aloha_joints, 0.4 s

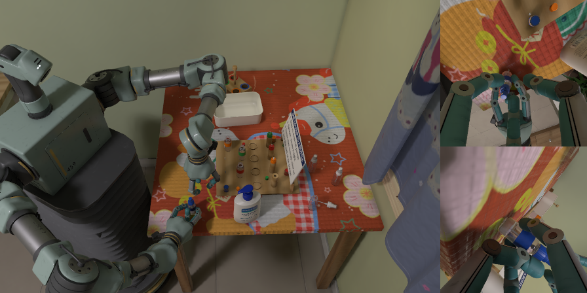R joints 92 17 -135 96 -133 -32 -138, 429 94 25, -17 90 -41, -9 40 91, 28, tips 0 28 102, 19 6 151, -18 4 150. L joints 100 36 -96 113 -116 105 71, 447 146 127, -1 0 -100, 88 47 0, 31, tips 0 24 147, 20 -11 147, -20 -12 146. Torso joints 253. Base. Camera 836 -369 1102, -33 54 -77, 87 48 -3
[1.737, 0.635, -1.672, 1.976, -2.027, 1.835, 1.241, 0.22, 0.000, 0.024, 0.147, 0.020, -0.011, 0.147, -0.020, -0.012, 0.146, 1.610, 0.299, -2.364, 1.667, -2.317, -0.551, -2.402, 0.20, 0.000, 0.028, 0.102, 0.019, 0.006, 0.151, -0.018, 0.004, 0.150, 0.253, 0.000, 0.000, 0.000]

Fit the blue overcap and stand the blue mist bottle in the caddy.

[1.628, 0.780, -1.712, 1.843, -2.104, 1.758, 1.299, 0.22, 0.000, 0.023, 0.146, 0.021, -0.012, 0.147, -0.021, -0.012, 0.146, 1.609, 0.299, -2.365, 1.666, -2.317, -0.551, -2.402, 0.10, 0.000, 0.028, 0.102, 0.000, 0.001, 0.143, 0.000, 0.001, 0.143, 0.253, 0.000, 0.000, 0.000]
